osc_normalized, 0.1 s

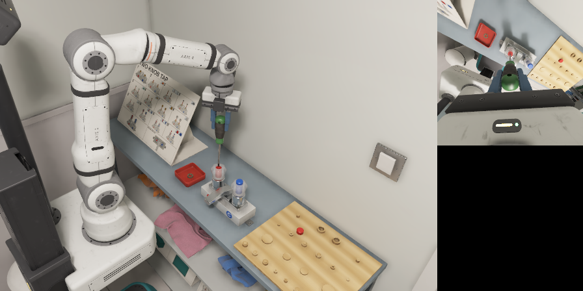R 445 -84 1166, -3 0 -100, 56 -83 -1, 31. Base. Camera -249 -807 1873, 54 57 -62, 74 -68 2

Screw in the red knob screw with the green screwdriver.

[-0.003, 0.002, 0.000, 0.008, 0.000, 0.347, 0.61, 0.000, 0.000, 0.000]
